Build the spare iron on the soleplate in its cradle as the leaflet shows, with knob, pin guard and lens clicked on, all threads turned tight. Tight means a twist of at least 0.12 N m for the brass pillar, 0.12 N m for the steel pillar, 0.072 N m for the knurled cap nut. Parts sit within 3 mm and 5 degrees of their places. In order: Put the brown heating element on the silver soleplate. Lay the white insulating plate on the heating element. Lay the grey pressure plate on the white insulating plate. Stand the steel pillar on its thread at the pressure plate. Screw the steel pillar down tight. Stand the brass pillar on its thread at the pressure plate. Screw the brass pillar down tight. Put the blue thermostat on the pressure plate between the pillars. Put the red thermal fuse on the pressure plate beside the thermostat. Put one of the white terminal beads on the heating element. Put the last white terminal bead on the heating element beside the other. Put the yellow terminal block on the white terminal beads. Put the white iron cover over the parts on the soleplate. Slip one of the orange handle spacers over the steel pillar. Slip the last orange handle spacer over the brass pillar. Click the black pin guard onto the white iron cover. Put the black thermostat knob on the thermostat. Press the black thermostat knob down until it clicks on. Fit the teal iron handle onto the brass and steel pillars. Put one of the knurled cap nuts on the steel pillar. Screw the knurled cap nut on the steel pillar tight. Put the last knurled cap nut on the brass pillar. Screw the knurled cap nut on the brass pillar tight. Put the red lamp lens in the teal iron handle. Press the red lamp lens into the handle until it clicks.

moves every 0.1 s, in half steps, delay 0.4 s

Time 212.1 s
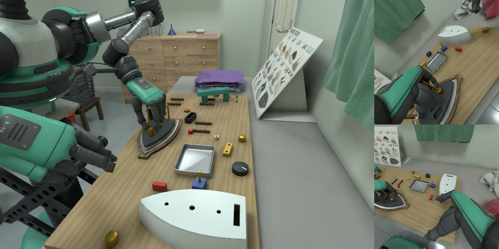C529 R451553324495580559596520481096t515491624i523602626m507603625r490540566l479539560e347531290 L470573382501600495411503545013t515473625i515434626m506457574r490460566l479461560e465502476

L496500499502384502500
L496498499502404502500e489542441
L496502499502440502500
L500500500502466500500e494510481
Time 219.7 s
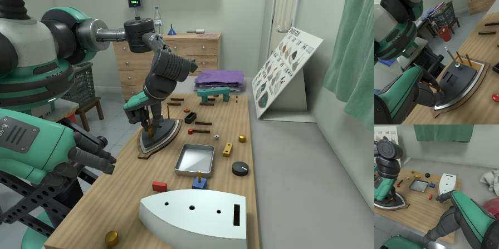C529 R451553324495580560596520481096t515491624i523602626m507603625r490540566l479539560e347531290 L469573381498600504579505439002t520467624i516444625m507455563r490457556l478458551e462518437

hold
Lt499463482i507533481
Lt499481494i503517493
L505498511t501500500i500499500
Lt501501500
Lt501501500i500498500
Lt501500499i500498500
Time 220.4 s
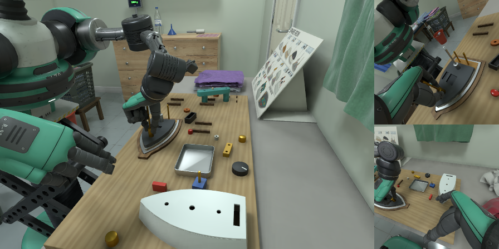C529 R451553324495580560596520481096t515491624i523602626m507603625r490540566l479539560e347531290 L469573381498600505575505434002t520467624i516444625m507455563r490457556l478458551e461517436

L500500502t500502499i499496500
Lt498505499i499492500m500500503r500501502l500501501
Lt496504499m500502508r500502506l500502505
Lt496501500m500503509r500502505l500502504
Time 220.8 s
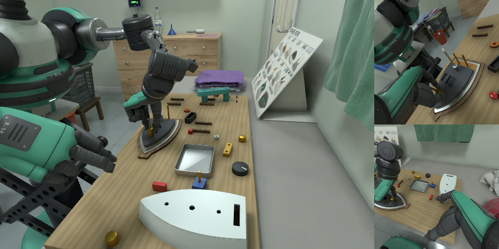C529 R451553324495580559596520481096t515491624i524602626m507603625r490540566l479539560e348531290 L470573382498600505575505435007t520470625i516443625m507455563r490457556l478458551e462516437

Lt497499500m500501510l501501506
Lm499499508r500502504
L502500502m499499507l501500504
Lm499499505r500501503l500500502
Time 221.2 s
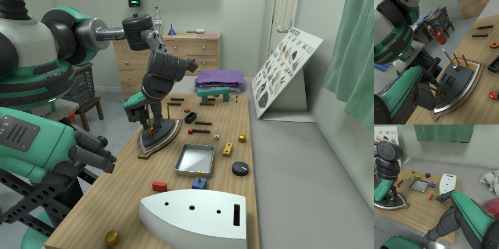C529 R451553324495580559596520481096t515491624i524602626m507603625r490540566l479539560e348531290 L470573382499600506576505435014t518474624i515435625m507456568r490459559l478460553e462516437

Lm500500501r500500502
L500500500m500500499l500500501
Lr500499501
L500500500500494500500r500499501
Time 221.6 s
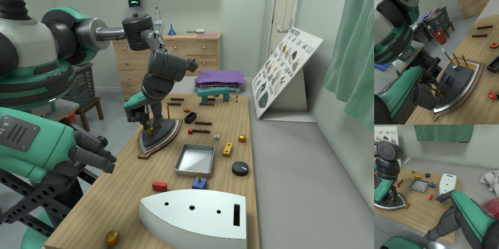C529 R451553324495580559596520481096t515491624i523602626m507603625r490540566l479539560e348531290 L470573382499600506576505435013t516473624i515434625m506456577r490461564l479461558e462516437

L500500500500476500500m500500498
L500500500500454500500
L502500500498432500500m500500498e516504544
L502500498498416500500m500500498
L502498498500408500500e521502575
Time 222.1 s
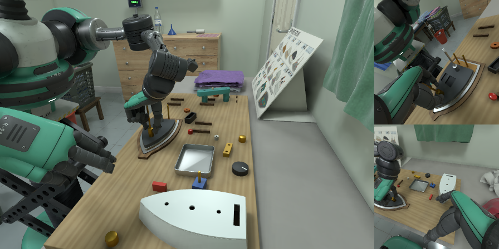C529 R451553324495580559596520481096t515491624i523602626m507603625r490540566l479539560e348531290 L470573382499600506578505438013t516473624i515434625m506456577r490460566l478461560e462517437

L500500498500406500500
L502498498498404500500e514496599
L502498498498414500500
L500498500498448500500
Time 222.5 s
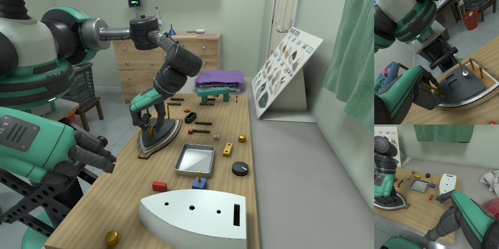C529 R451553324495580560596520481096t515491624i523602626m507603625r490540566l479539560e347531290 L470574381497600504599504486013t516473624i515435625m506456575r490460566l478461560e465518446

hold
hold
hold
Lt500497500i500502500
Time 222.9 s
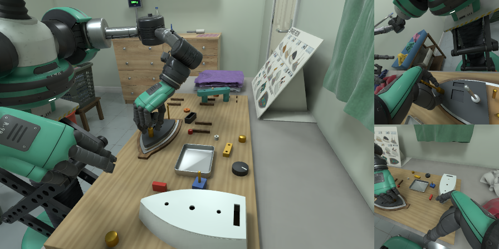C529 R451553324495580559596520481096t515491624i523602626m507603625r490540566l479539560e347531290 L470573381495600502588504548013t516473624i515435625m506456574r490460566l478461560e468517464

Lt499496500i500504500
hold
Lt499496500i500504500
L502500500500506500500t500496500i500504500
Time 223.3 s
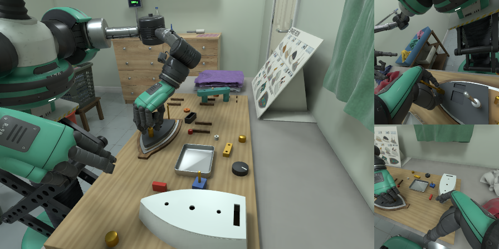C529 R451553324495580560596520481096t515491624i523602626m507603625r490540566l479539560e347531290 L470574381495600501586504550013t516473624i515435625m506456574r490460566l478461560e468518467

L500500500500516500500i500504500
L498500500500524500500t500496500i499500500
L500500500500530500500t501494498i501507498e499496467
L500500500500532500500t502480493i504521492m500500498r500500498l500500498
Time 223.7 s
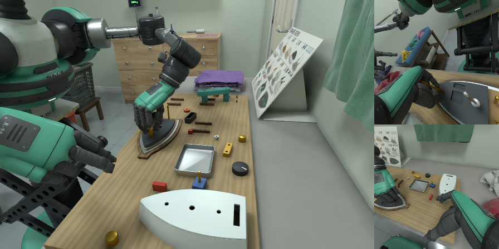C529 R451553324495580559596520481096t515491624i523602626m507603625r490540566l479539560e347531290 L470574381495600501587504550006t515468624i516439625m506456574r490460566l478461560e468518467

L498500498500534500500t504468485i507533483m500500497r500500497l501500497
L498498500500534500500t504465482i507536479m500500497
L498498500502534500500t504464481i507536479m500500497r500500497l501499497
L498498502502532500500t503467484i507533482m500500497r500500497
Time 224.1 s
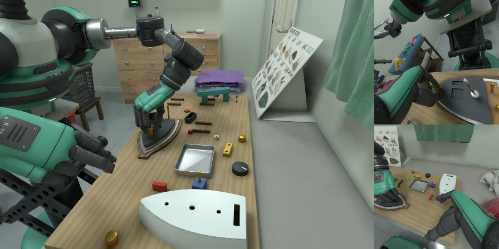C529 R451553324495580559596520481096t515491624i523602626m507603625r490540566l479539560e347531290 L470574381495600501594504533003t515466624i516440626m506456574r490460566l478461560e468518462

L498498502500532498500t502466483i507534481m500500497l500500498
L498498502500534498500t502465482i508536480m500500497r500500497l500500498e493494469
L499500504500534500500t501465481m500500497l500500498
L499500504502534500500i508536479m500500497r500499497l500499498
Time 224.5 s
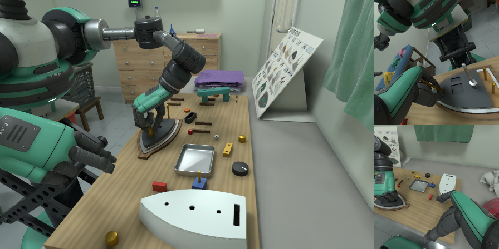C529 R451553324495580559596520480096t515491624i524602626m507603625r490540566l479539560e347531290 L470574380495600503600504508001t517465624i516442625m506456570r490460562l479460556e467519454

L499500504502534500500
L501500504500532500500t499465482m500500497l500499498
L501500506500532498500t497465482r499499498e493490477
L501500506502534498500
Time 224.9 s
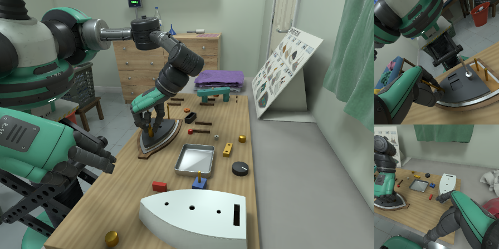C529 R451553324495580560596520481096t515491624i523602626m507603625r490540566l479539560e347531290 L470574380496600503599504484001t519464624i516442625m506456567r491460559l479460554e465518447

L501500506502534498500
L501500506502534500500t496466482m500499499r500498499
L501500506502534500500
L501500506500534498500
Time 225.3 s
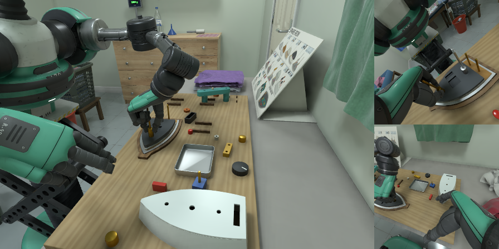C529 R451553324495580560596520481096t515491624i524602626m507603625r490540566l479539560e347531290 L470574380498600504592504461000t521464624i516442625m506456564r490459557l478459552e463518442

L503498505500530498500t494466482i508536478e493484489
L503498505502520498500
hold
hold
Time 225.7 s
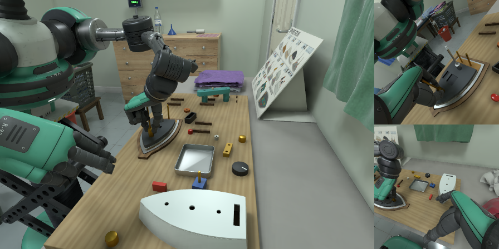C529 R451553324495580560596520481096t515491624i523602626m507603625r490540566l479539560e347531290 L470574380498600505581505442001t521464624i516442625m506455563r490457556l478459551e461517437

Lt497474488i506529485
Lt497491497i502510496
Lt500501500i500499500
L505496505t499501500
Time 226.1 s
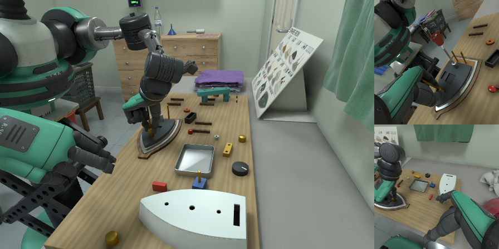C529 R451553324495580560596520481096t515491624i523602626m507603625r490540566l479539560e347531290 L470574380499600505572504430001t522464624i516442625m506455563r490457556l478459551e460516435

Lt500502500i500499500
Lt500502500i500499500
L500500500t499506500i500495500m500500502r500501501l500501501
Lt496505500i499494499m500499504r500501502l500501504
Lt495504501i499495500m500501505r500502506l500501503
Lt495502501m500502507r500501504l501501506
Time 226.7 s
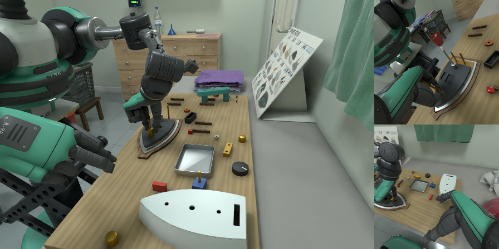C529 R451553324495580559596520481096t515491624i524602626m507603625r490540566l479539560e348531290 L470573381500600505572504430004t522466624i516439626m506455563r490457556l478459551e460515435

Li500500501m500502506r500503504
L498498500t498500500i500501500m500499503r500501505l501501504
Lm500500502l500500502
Lm500500502l500500501
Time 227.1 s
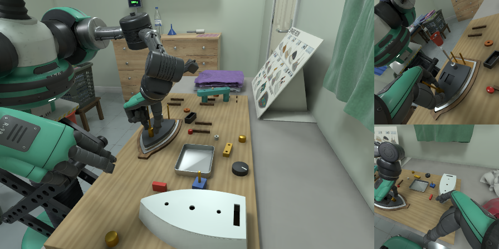C529 R451553324495580559596520481096t515491624i523602626m507603625r490540566l479539560e347531290 L470573381500600505572504430012t519471624i515434625m506454566r490458558l478460554e461515435

Lt499500500m500501503
Lr500500501
L500498500t499501500i500499500
L500494500
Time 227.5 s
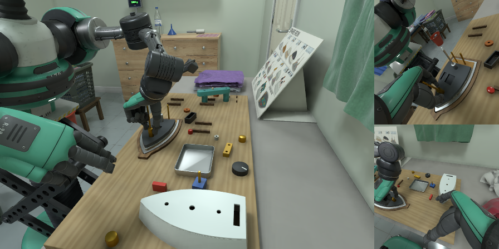C529 R451553324495580559596520481096t515491624i523602626m507603625r490540566l479539560e347531290 L470573381500600505572504430013t516472625i515434626m506456571r490460564l479461559e461515435

L498484500t500501500e498484502
L498468500e496468501
L500456500e493458497
L500450500e491454496
L500448500e487450497
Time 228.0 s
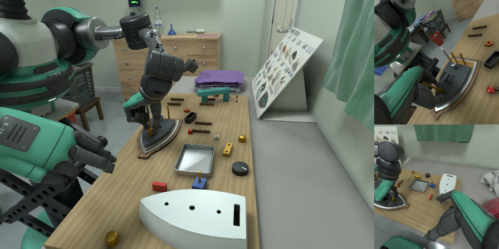C529 R451553324495580559596520481096t515491624i523602626m507603625r490540566l479539560e347531290 L470573381500600505572504430013t515473625i515433626m506457574r490460566l479461559e461515435

L500446500e482446494
L500446500498498500500e482446492
Re500496500 L498446500e478448493
L499452504500488500500e484458500
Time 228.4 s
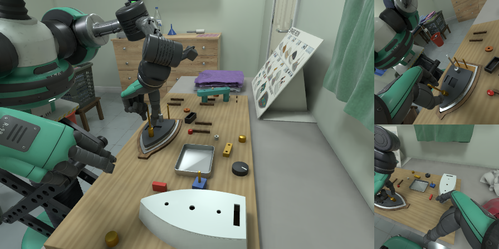C529 R451553324495580559596520481096t515491624i524602626m507603625r490540566l479539560e347531290 L470564381500600505572504430013t515473625i515433626m506457574r490460566l479461559e459507435

L503460512500472502500e504484520
L507474523500458502500e525506548
L510488537500448500500e534510570
L512498544500440500500e536512586
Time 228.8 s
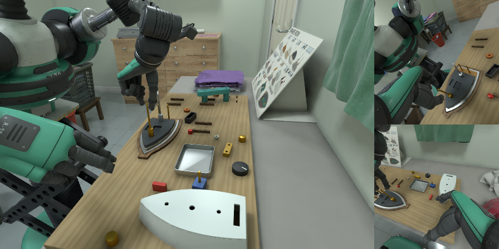C529 R451553324495580559596520481096t515491624i523602626m507603625r490540566l479539560e347531290 L470553381500600505572503431014t515473625i515433626m506457574r490460566l479461559e455495434

L510500545500438502500e531514592
L510500545500438502500e525522595
L510502543500438502500e517516595
L510502543500440500500e504500593
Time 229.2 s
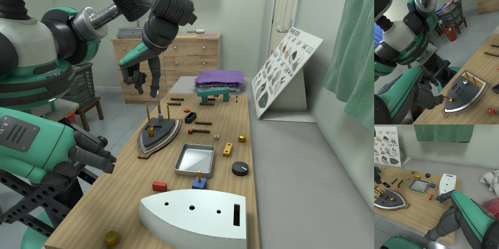C529 R451553324495580560596520481096t515491624i523602626m507603625r490540566l479539560e347531290 L471547385498600505589503454014t515473625i515433626m506457574r490460566l479461559e459494443

L510506543500442500500e500510592
L508514537500446500500e497522589
L506528525500454502500e499532568
L503538514500468502500e501534543
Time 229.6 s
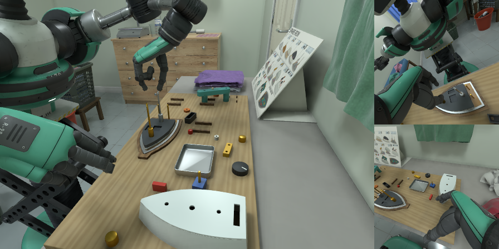C529 R451553324495580560596520481096t515491624i524602626m507603625r490540566l479539560e347531290 L473547395496600503600504499014t515473625i515433626m506457574r490460566l479461559e464497463

L501546504e503532522
L500550500e504528507
L500552498e504522499
L500552500e503516497
